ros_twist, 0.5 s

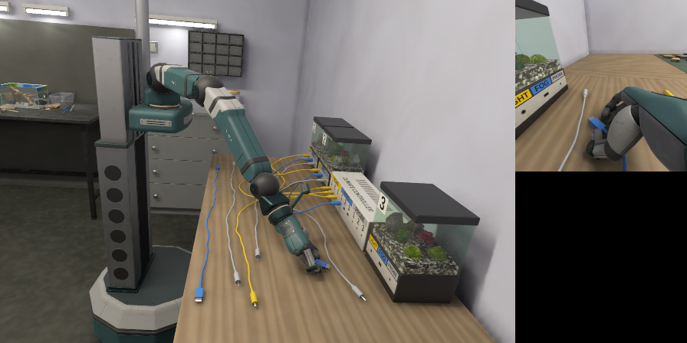R 583 -637 4, 67 -6 -74, -9 -100 0, 16, tips 17 25 106, 17 69 107, 6 44 74. Base. Camera 384 -1316 491, 4 93 -35, 100 -2 8

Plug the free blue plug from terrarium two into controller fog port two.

twist: {linear: {x: 0.000, y: 0.003, z: -0.002}, angular: {x: 0.00, y: 0.00, z: 0.00}}
gripper: {position: 0.008}
thumb: {thumb_x: 0.000, thumb_y: 0.011, thumb_z: 0.000}
index: {index_x: 0.000, index_y: -0.014, index_z: 0.000}
middle: {middle_x: 0.000, middle_y: 0.000, middle_z: 0.000}
cmd_vel: {linear: {x: 0.000, y: 0.000}, angular: {z: 0.000}}
